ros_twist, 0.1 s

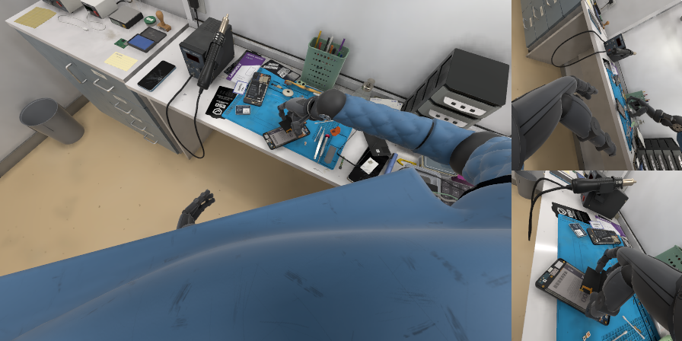R 488 -241 790, -1 4 -100, 99 17 -1, 26, tips 17 18 107, 27 75 109, 6 45 63, -13 42 57. L 266 69 787, 24 -97 8, -91 -19 37, 96, tips 17 13 122, 29 -106 124, 6 -107 125, -18 -107 121. Head -15 66. Camera 103 -16 1371, 39 -10 -91, -26 -97 0

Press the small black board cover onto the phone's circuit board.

right_twist: {linear: {x: -0.045, y: -0.036, z: -0.033}, angular: {x: 0.02, y: -0.01, z: -0.26}}
right_gripper: {position: 0.011}
right_thumb: {thumb_x: 0.000, thumb_y: 0.000, thumb_z: 0.000}
right_index: {index_x: 0.000, index_y: 0.000, index_z: 0.000}
right_middle: {middle_x: 0.000, middle_y: 0.000, middle_z: 0.000}
right_ring: {ring_x: 0.000, ring_y: 0.000, ring_z: 0.000}
left_twist: {linear: {x: 0.000, y: 0.000, z: 0.000}, angular: {x: 0.00, y: 0.00, z: 0.00}}
left_gripper: {position: 0.096}
left_thumb: {thumb_x: 0.000, thumb_y: 0.000, thumb_z: 0.000}
left_index: {index_x: 0.000, index_y: 0.000, index_z: 0.000}
left_middle: {middle_x: 0.000, middle_y: 0.000, middle_z: 0.000}
left_ring: {ring_x: 0.000, ring_y: 0.000, ring_z: 0.000}
head: {pan: 0.00, tilt: 0.00}
